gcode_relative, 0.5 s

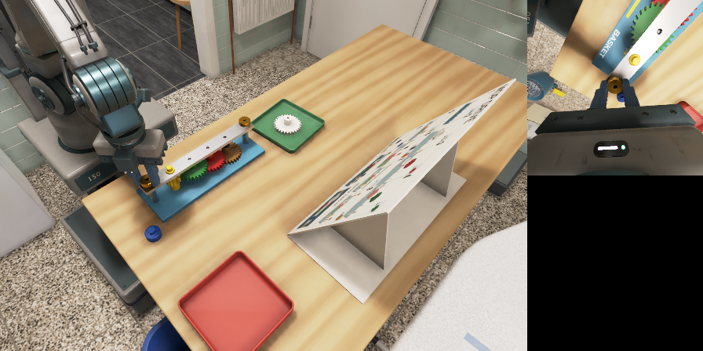R 439 -28 90, 0 1 -100, 77 63 1, 25. Base. Camera 885 -177 617, -41 47 -78, 74 68 1

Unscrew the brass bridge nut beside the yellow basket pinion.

G91 G1 X-0.6 Y-1.4 Z0.2 A-1.0 B-0.3 C60.5 S0.1
